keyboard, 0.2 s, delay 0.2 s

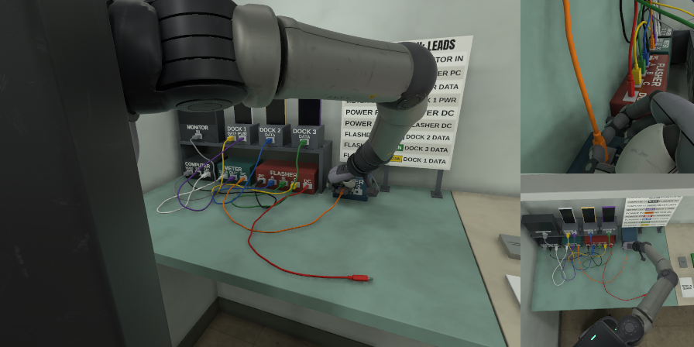R 218 338 780, 24 83 50, -90 0 44, 1, tips 16 27 91, 16 44 92, 5 38 52, -8 36 47. Base. Camera 362, -2 33 95, 100 5 0

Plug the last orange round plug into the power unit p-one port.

> x1 thumb 0 -2 1 index 0 1 1
